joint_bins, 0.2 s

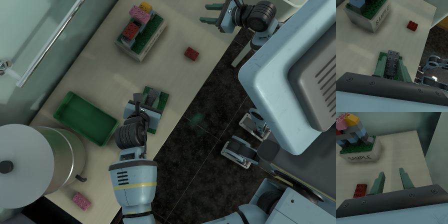R joints 40 -10 -2 129 0 -83 167, 549 -187 81, 80 15 -58, 18 -98 0, 41. L joints 121 58 -100 106 -71 44 -38, 537 180 90, 17 -62 -77, -97 -26 0, 31. Torso joints 311. Base. Camera 409 249 1014, 6 -7 -100, -83 -56 -1

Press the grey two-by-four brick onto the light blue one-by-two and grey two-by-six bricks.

128 128 128 127 128 128 128 94 127 127 126 128 124 127 129 0 128 128 128 128
